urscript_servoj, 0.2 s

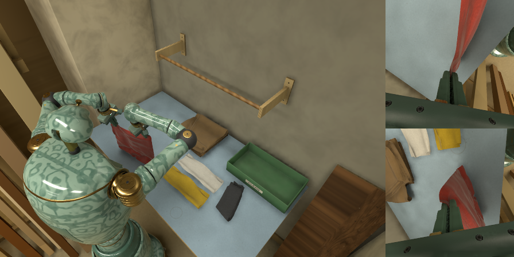R joints 98 19 -79 114 128 -126 64, 411 -33 259, 23 0 -97, -93 28 -22, 2. L joints 102 48 -82 128 127 -118 29, 410 179 259, 23 1 -97, -97 0 -23, 3. Torso joints 351. Base. Camera -230 -671 1158, 62 34 -70, 45 -89 -2
servoj([1.7176, 0.3380, -1.3730, 1.9943, 2.2345, -2.2027, 1.1218]) # right
rq_move(249) # right
servoj([1.7875, 0.8329, -1.4323, 2.2278, 2.2242, -2.0570, 0.5129]) # left
rq_move(248) # left
set_torso([0.351])
set_base([0.000, 0.000, 0.0000])

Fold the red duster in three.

servoj([1.6582, 0.3375, -1.3586, 1.9638, 2.1450, -2.2186, 1.0800]) # right
rq_move(245) # right
servoj([1.7284, 0.8271, -1.4210, 2.2031, 2.1145, -2.0376, 0.4741]) # left
rq_move(255) # left
set_torso([0.349])
